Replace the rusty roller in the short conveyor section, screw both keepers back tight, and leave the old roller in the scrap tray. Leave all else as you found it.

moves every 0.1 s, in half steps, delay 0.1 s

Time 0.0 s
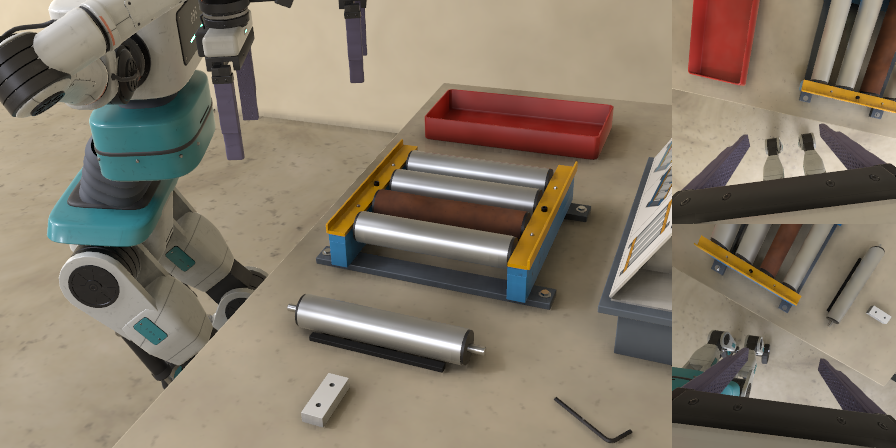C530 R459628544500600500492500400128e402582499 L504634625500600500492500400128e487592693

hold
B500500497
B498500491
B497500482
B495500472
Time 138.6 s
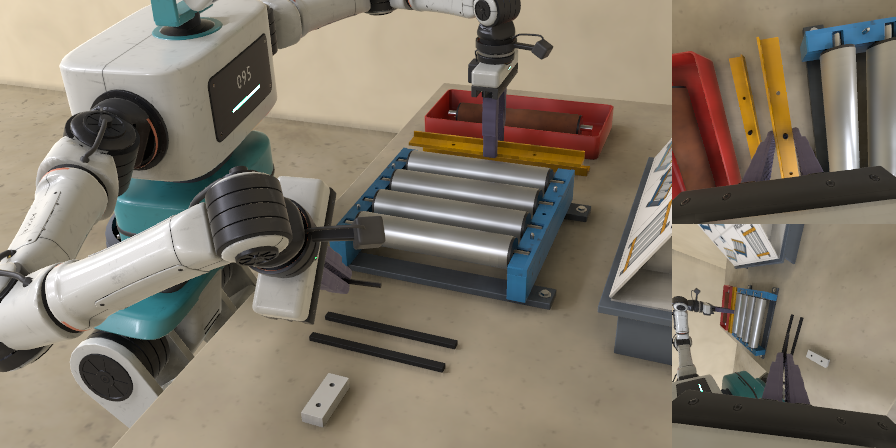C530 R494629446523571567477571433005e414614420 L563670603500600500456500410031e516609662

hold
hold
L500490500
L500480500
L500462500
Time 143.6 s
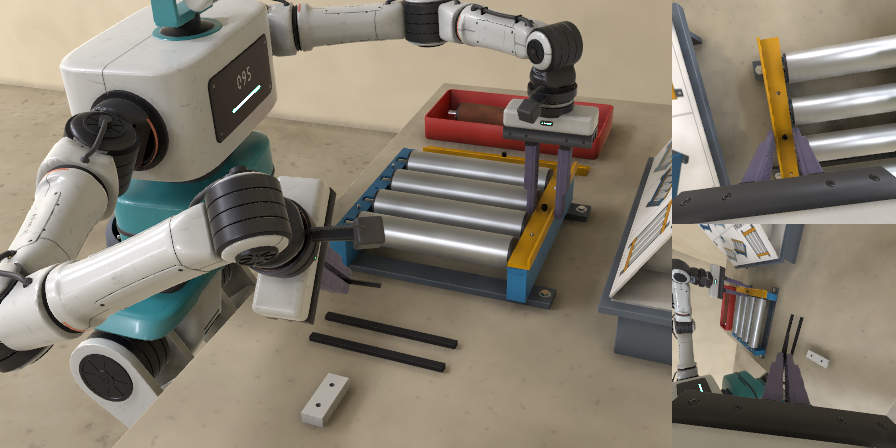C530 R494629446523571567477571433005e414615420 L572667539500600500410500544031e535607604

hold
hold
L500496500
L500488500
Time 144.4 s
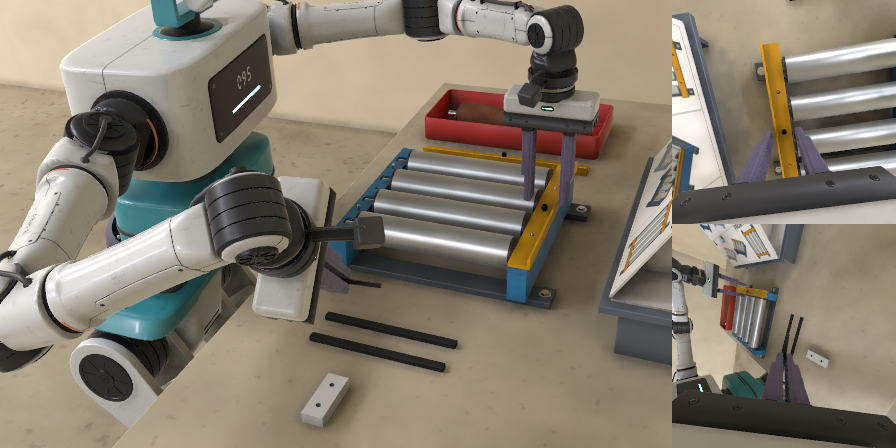C530 R494629446523571567477571433005e414615420 L572660540500600500410500544041e535604604

L497466567500478500500
L498484591500462502500e495492585
L497498605500448502500
L496504609500438502500
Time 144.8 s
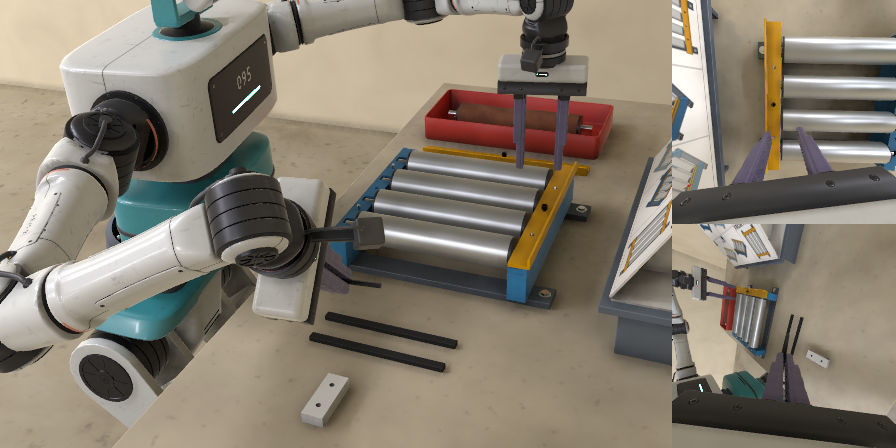C530 R494629446523571567478571433005e414615420 L572654557500600500403501523046e534601617

L496504609500432502500
L498504609500430502500
L498504609502430502500e467500582
L496504609502430502500
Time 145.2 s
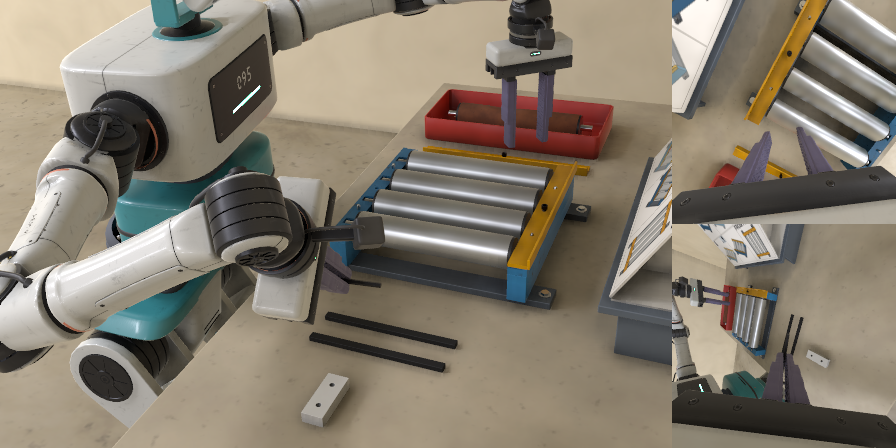C530 R494629446523571567478571433005e414615420 L572655577500600499402500478046e530603638

L496502609500432500500
L496502609500432500500
L497508607500434502500
L498516599502440502500
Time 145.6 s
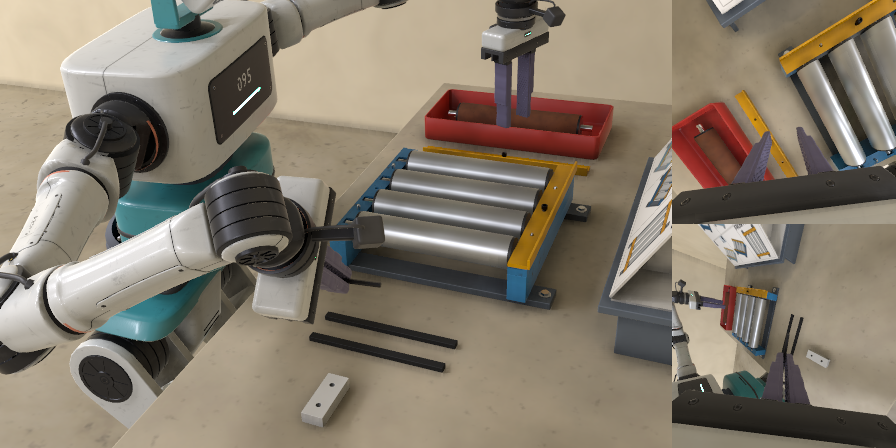C530 R494629446523571567478571433005e414615420 L571656604501600499431500428046e521604656

L498530579502454502500
L498550553500470500500
L499558530500484500500e480508520
L499552512e493508509
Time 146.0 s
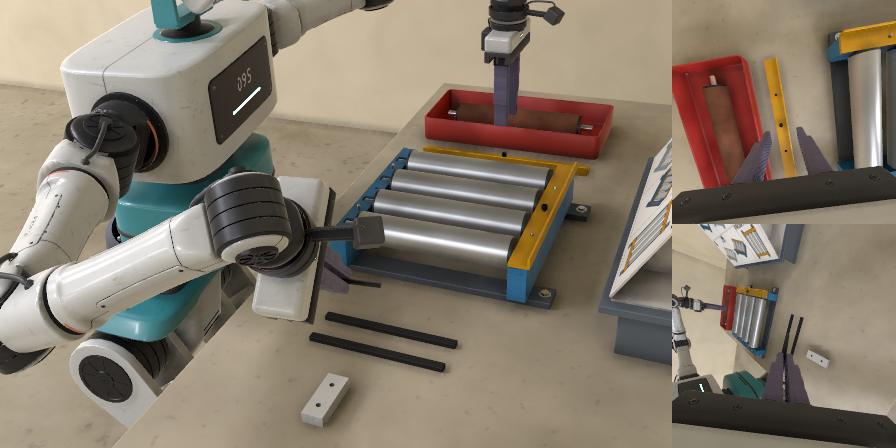C530 R494629446523571567477571433005e414615420 L571664619500600500456500410046e513608665

L500532502e498508502
L500514500
hold
hold
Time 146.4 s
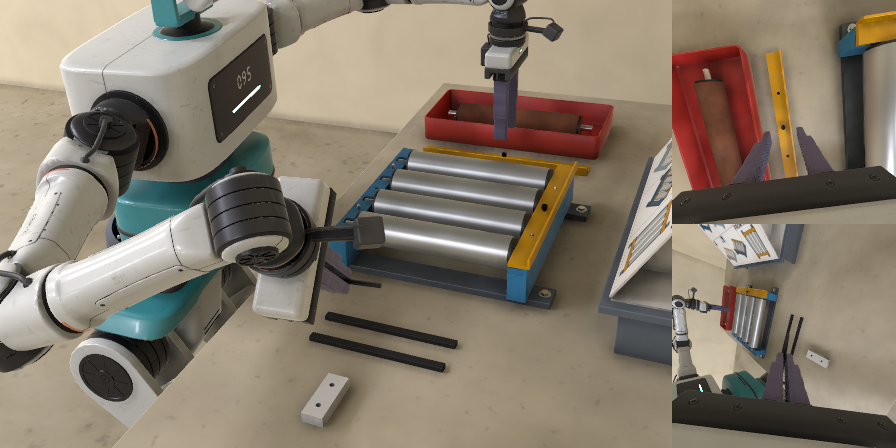C530 R494629446523571567477571433005e414615420 L571670620500600500457500410046e512609666

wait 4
L500506500
L500514500
L500528500
L500538500500502500500
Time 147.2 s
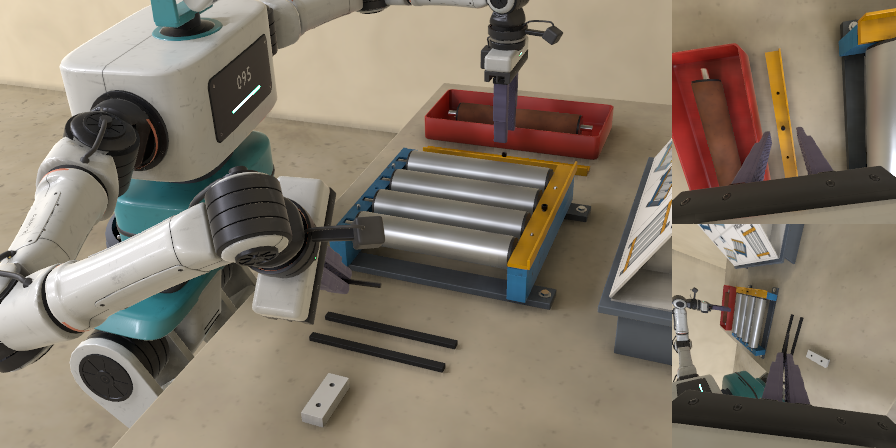C530 R494629446523571567477571433005e414615420 L571672620500600500457500410046e512609666

L500544500
L500544500
L500538500
L500528500
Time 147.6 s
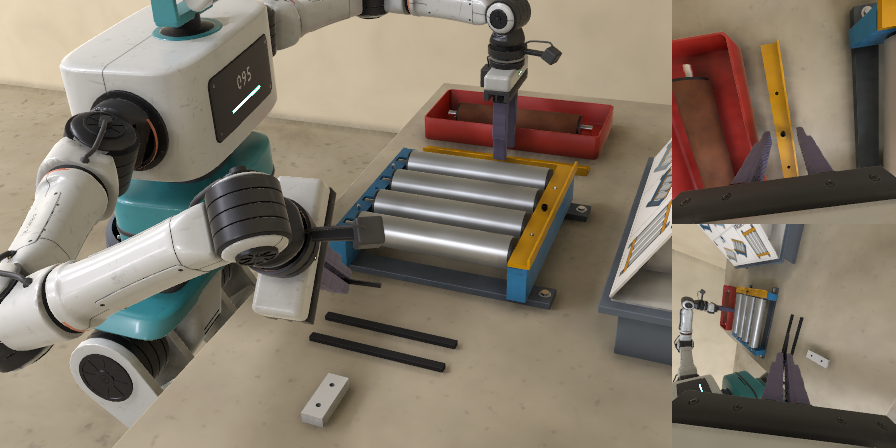C530 R494629446523571567477571433005e414615420 L571681620500600500456500410046e512612666

L500518500
L500510500
hold
hold
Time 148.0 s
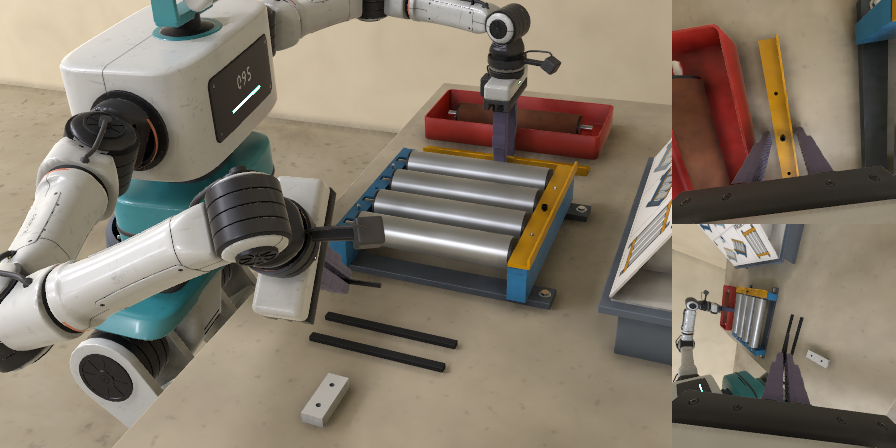C530 R494629446523571567477571433005e414615420 L571685620500600500456500410046e512613666

L500500500500500500460
L500500500500500500460
L500500500500500500460
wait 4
L500500500500500500468
hold
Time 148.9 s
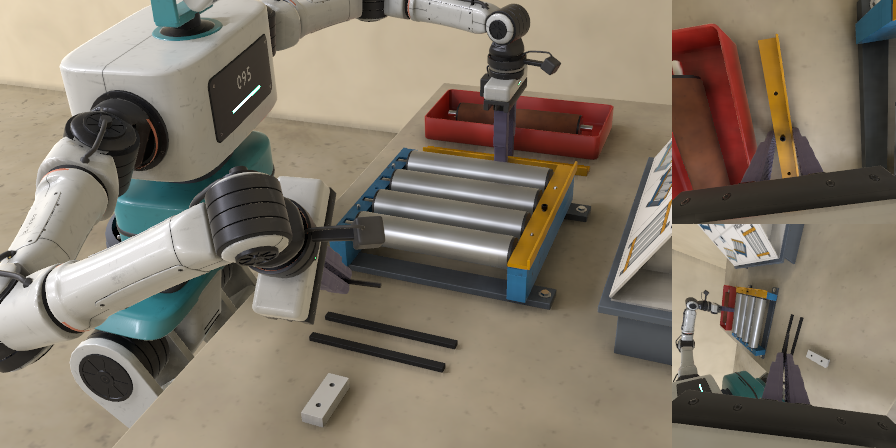C530 R494629446523571567477571433005e414615420 L571685620500600500456500410032e512613666

L500496500
L500492500
L502478500
L502464500
L500448500
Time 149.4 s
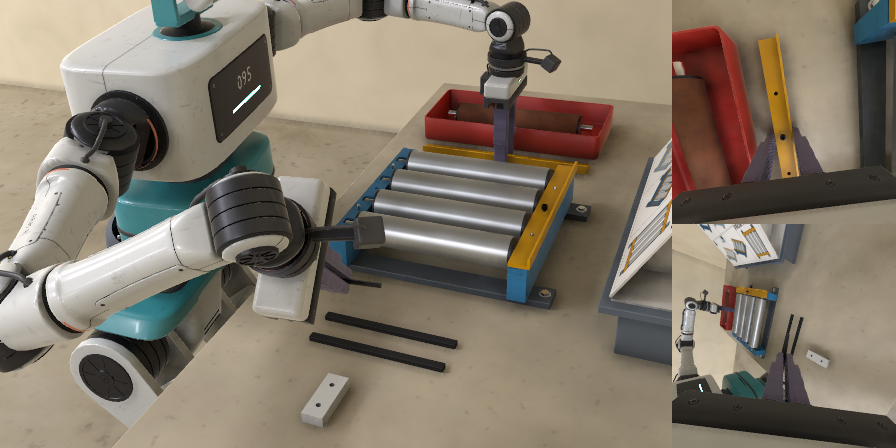C530 R494629446523571567477571433005e414615420 L571684620500600500456500410031e512613666

L498440500
L500446500
L500462500
L500480500
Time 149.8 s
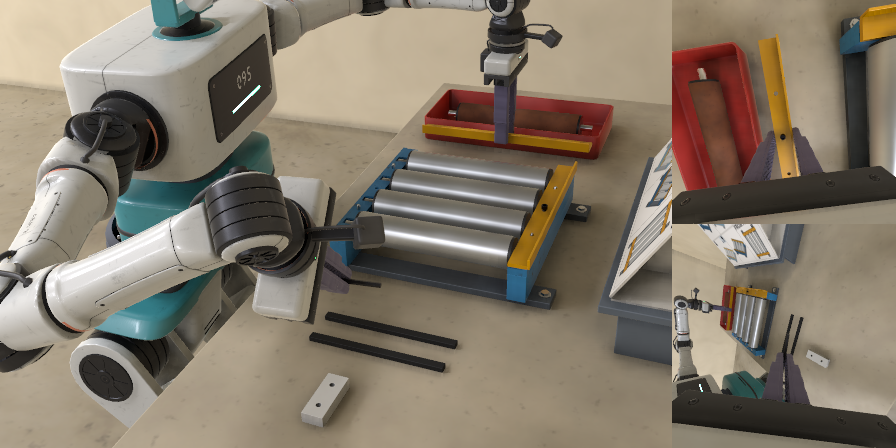C530 R494629446523571567477571433005e414615420 L571672620500600500456500410031e512610666

hold
L500500500
hold
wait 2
Re500502500 L500490500e500490500
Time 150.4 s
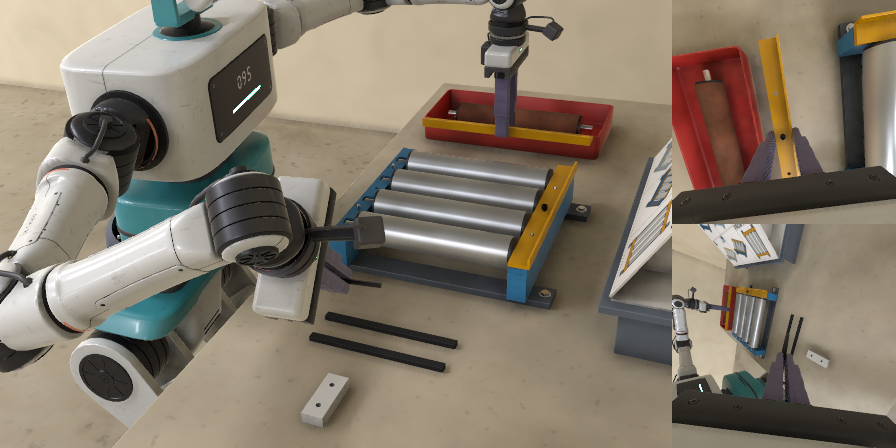C530 R494629446523571567477571433005e414615420 L571669620500600500456500410031e512610666

L500476500
L500454498
L498442496500504500500
L491440487500514500500
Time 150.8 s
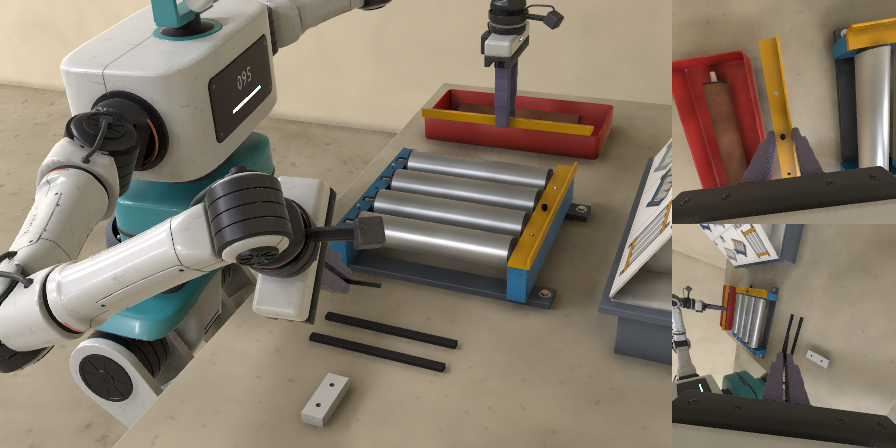C530 R494629446523571567477571433005e414615420 L571663620500600500456500410031e512607666

L479448476500524500500
L465466459500540500500
L454484447500552500500
L447492441500558500500
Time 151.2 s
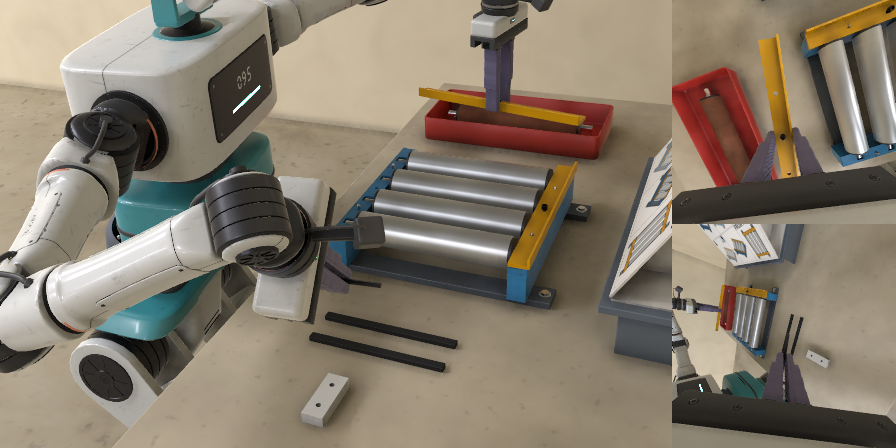C530 R494629446523571567477571433005e414615420 L565654613500600500436500423031e513605665

L445496439500560500500e507490491
L445496437500562502500e513494487
L445496437500562502500e516496482
L443498440500560502500
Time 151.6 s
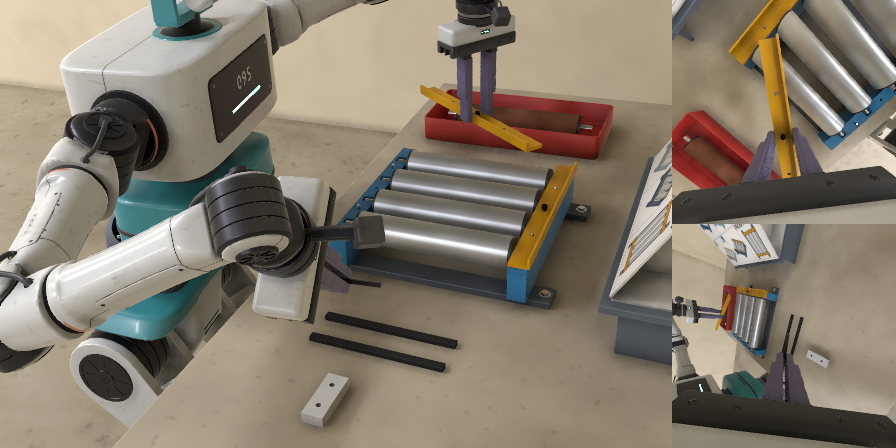C530 R494629446523571567478571433005e414615420 L553653600500600501408500460031e515604663

L440498444498560500500
L436498450498562500500
L433500455500560502500
L429500457500556502500
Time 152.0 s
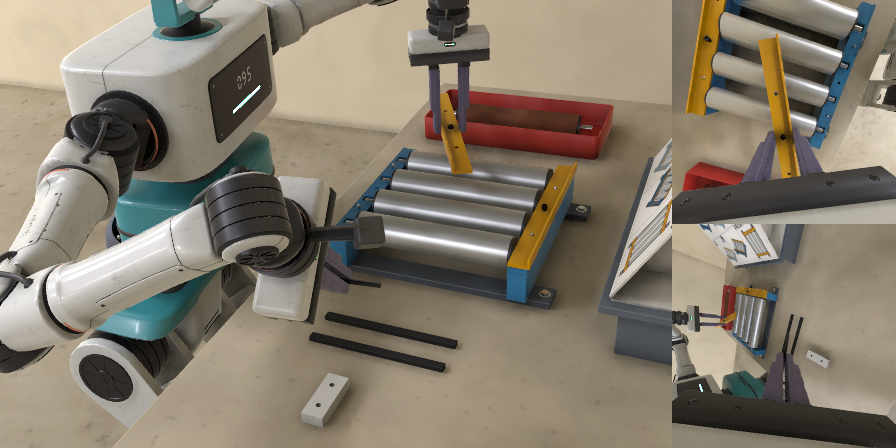C530 R494629446523571567477571433005e414615420 L539653589501600500400501506031e518604659

L427500458500552502500
L429502459500540500500e518490476
L429502459500528502500
L429502459498514502500
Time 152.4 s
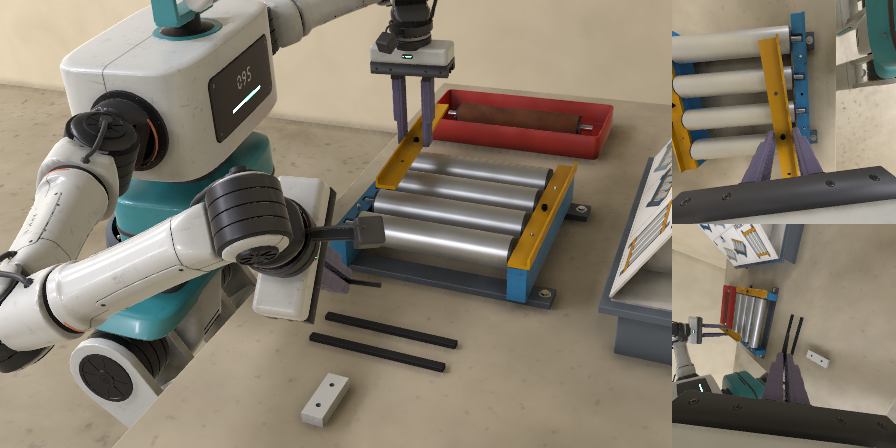C530 R494629446523571567477571433005e414615420 L524653580501600501408501540031e522603654

L431504461
L442512466
L455524475
L472534485
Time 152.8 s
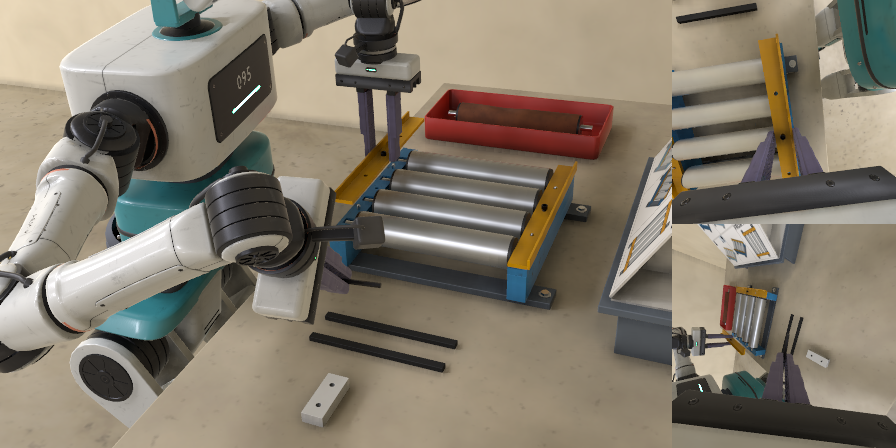C530 R494629446523571567477571433005e414615420 L510655572500600500410500544031e527601645

L489536493
L498530498500500500500
L500520500
L500508500
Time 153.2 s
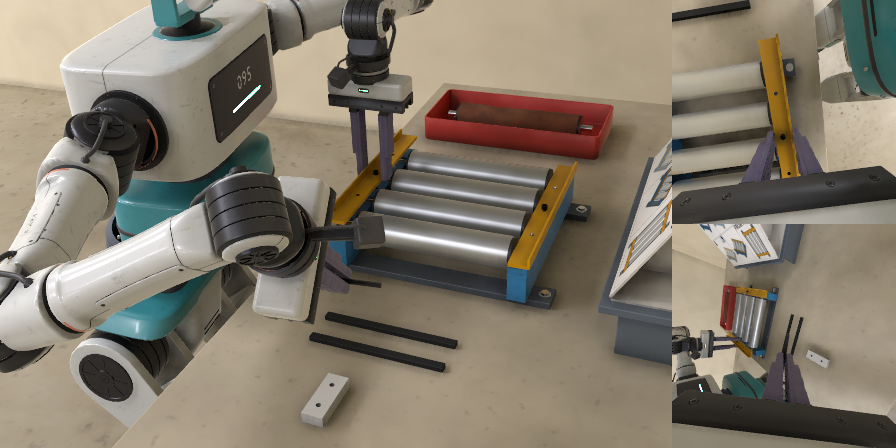C530 R494629446523571567477571433005e414615420 L507663571500600500410500544031e528604642

hold
hold
L500500500
L500502500
L500506500
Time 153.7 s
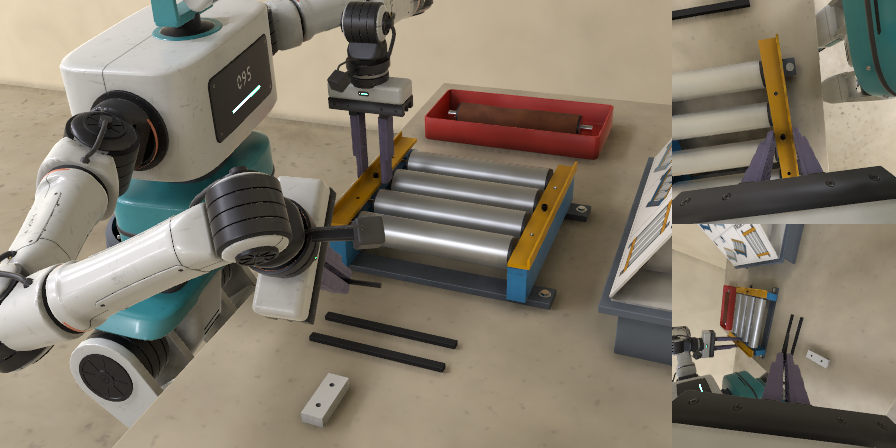C530 R494629446523571567477571433005e414615420 L507663571500600500410500544031e528605642

L500508500
L500508500
L500510500
L500510500500502500500
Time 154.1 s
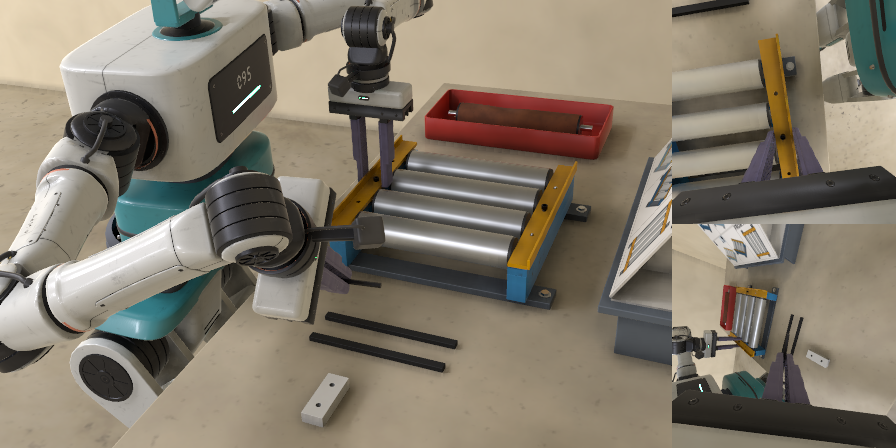C530 R494629446523571567477571433005e414615420 L507665571500600500410500544031e529606642

L500508500
L500504500
L500502500
L500502500
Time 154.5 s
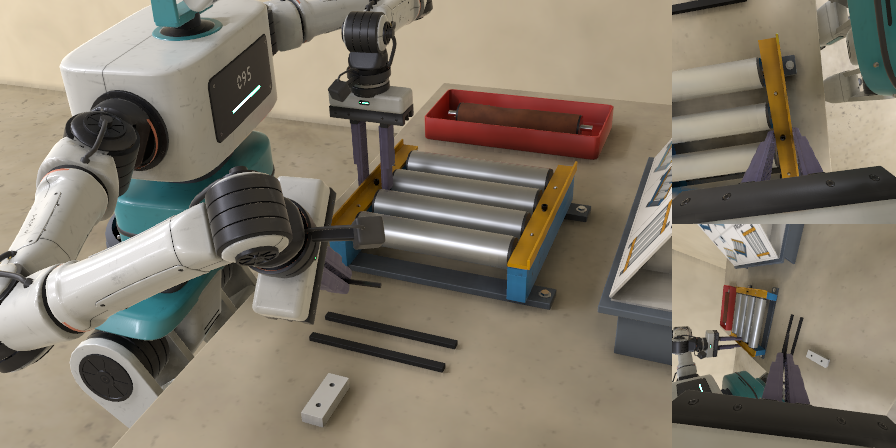C530 R494629446523571567477571433005e414615420 L507667571500600500410500544031e529607642

hold
hold
L500502500500500500514
L500502500500500500510
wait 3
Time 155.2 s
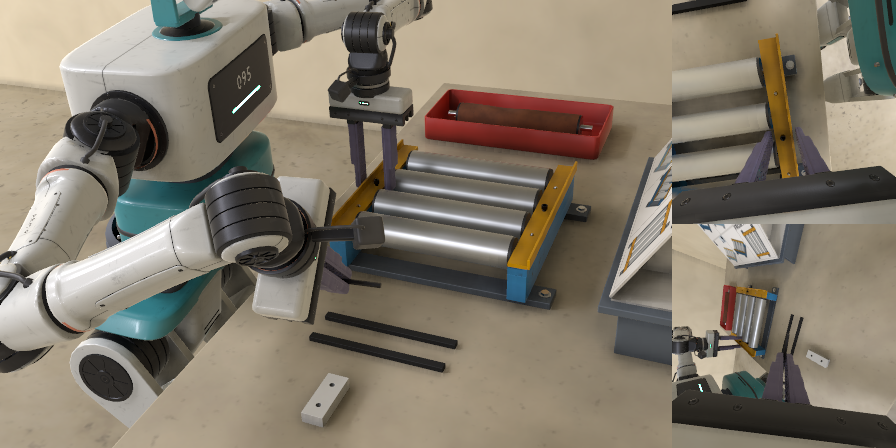C530 R494629446523571567477571433005e414615420 L507668571500600500410500544046e528607642

hold
L500496500
L500488500
L500470500e498474500
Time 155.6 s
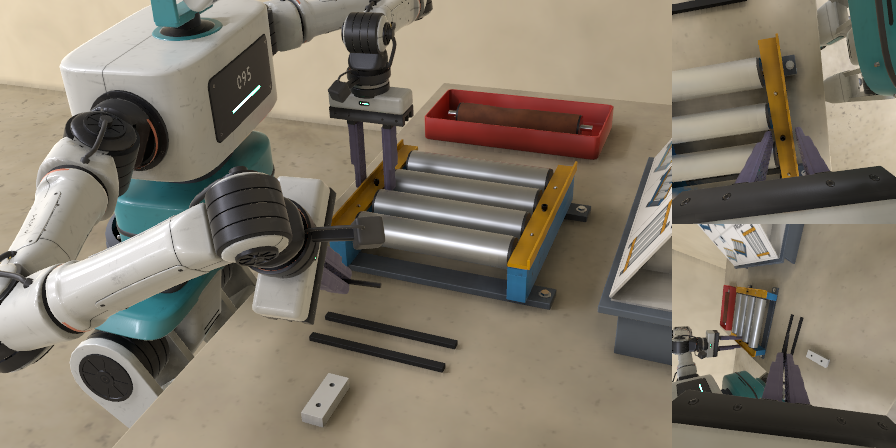C530 R494629446523571567477571433005e414615420 L507667571500600500410500544041e528607642

L500448500500498500500e498464502
R502500504 L503430494496490502500
R505500513 L508424483491476507500
R514500535 L515428470483456512474
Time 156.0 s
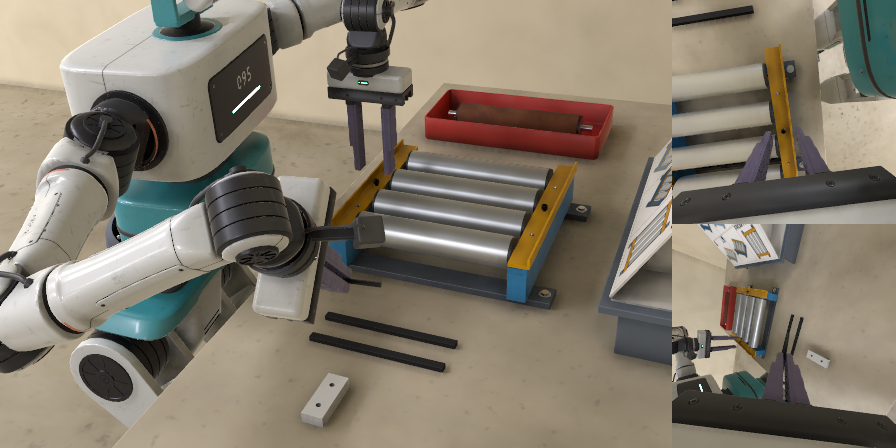C530 R494629446523571567478571433005e414615420 L508657570500600499409500541041e528601642

R526500560 L524436457476436517500
R537500581 L529442451472426523500
R542500594 L530444446471422529500
R543498600e547510503 L530442444472420535500
